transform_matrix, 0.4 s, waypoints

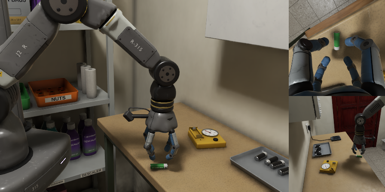R 380 181 914, 0 -1 -100, 47 88 -1, 46, tips 0 -29 123, 29 0 123, 0 29 123, -29 0 123. Camera 502 -445 1297, -25 91 -33, 96 27 2
matrix: -0.883 0.468 -0.002 0.380 0.468 0.883 -0.007 0.181 -0.002 -0.007 -1.000 0.914; gripper: 0.046; thumb: 0.000 -0.029 0.123; index: 0.029 0.000 0.123; middle: 0.000 0.029 0.123; ring: -0.029 0.000 0.123

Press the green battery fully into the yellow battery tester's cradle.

matrix: -0.879 0.476 -0.011 0.379 0.476 0.879 -0.010 0.179 0.005 -0.014 -1.000 0.892; gripper: 0.035; thumb: 0.000 -0.022 0.122; index: 0.021 0.000 0.121; middle: 0.000 0.021 0.121; ring: -0.021 0.000 0.121
